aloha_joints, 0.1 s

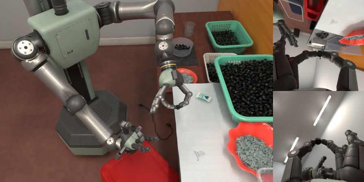R joints 38 -11 11 52 -35 71 153, 724 -148 182, 31 -8 95, 94 15 -30, 14, tips 0 -17 144, 23 79 144, 0 14 147, -23 79 144. L joints 102 30 -87 84 -48 -11 24, 772 23 184, 69 -45 -57, 50 86 -7, 10, tips 0 18 129, 23 -91 138, 0 -10 131, -23 -91 138. Torso joints 450. Camera 1073 -409 813, -54 44 -72, 68 73 -6
[1.783, 0.517, -1.523, 1.457, -0.838, -0.189, 0.424, 0.08, 0.000, 0.018, 0.129, 0.023, -0.091, 0.138, 0.000, -0.010, 0.131, -0.023, -0.091, 0.138, 0.659, -0.198, 0.194, 0.899, -0.603, 1.231, 2.667, 0.11, 0.000, -0.017, 0.144, 0.023, 0.079, 0.144, 0.000, 0.014, 0.147, -0.023, 0.079, 0.144, 0.450]

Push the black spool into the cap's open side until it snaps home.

[1.780, 0.475, -1.487, 1.546, -0.799, -0.327, 0.498, 0.00, 0.000, 0.015, 0.128, 0.023, -0.091, 0.138, 0.000, -0.007, 0.130, -0.023, -0.092, 0.138, 0.659, -0.199, 0.194, 0.899, -0.603, 1.230, 2.667, 0.00, 0.000, -0.011, 0.143, 0.023, 0.078, 0.145, 0.000, 0.003, 0.143, -0.023, 0.078, 0.145, 0.450]
